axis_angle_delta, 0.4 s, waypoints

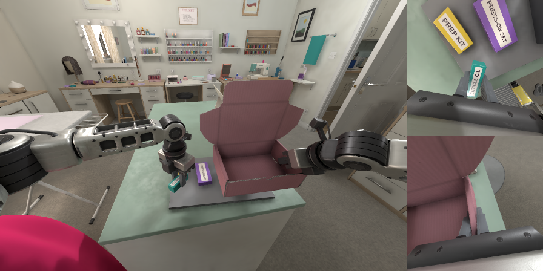R 428 -328 149, 68 1 -74, 1 -100 -1, 9. L 457 27 77, 0 0 -100, -67 -74 0, 25. Base. Head -8 32. Camera 129 -13 462, 84 -12 -53, -14 -99 0

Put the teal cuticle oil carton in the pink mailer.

right position: 0.0 0.0 0.1; rotation: 0.84 -0.54 0.10 0.2; gripper: 0.0
left position: 0.0 -0.1 11.9; rotation: -0.38 -0.56 0.73 0.4; gripper: 1.6
base: 0.0 0.0 0.0
